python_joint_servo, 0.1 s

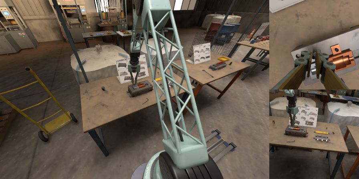R joints 13 45 96 0 38 14, 828 -187 114, 0 0 -100, -46 -89 0, 8. Torso joints 189. Base. Camera 56 174 775, 67 -32 -67, -43 -90 0
arm.servo_j([0.231, 0.788, 1.684, 0.005, 0.671, 0.247])
arm.gripper.move(0.008)
torso.move(0.189)
base.move(0.000, 0.000, 0.000)

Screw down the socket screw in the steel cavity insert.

arm.servo_j([0.230, 0.788, 1.683, 0.001, 0.672, 0.241])
arm.gripper.move(0.023)
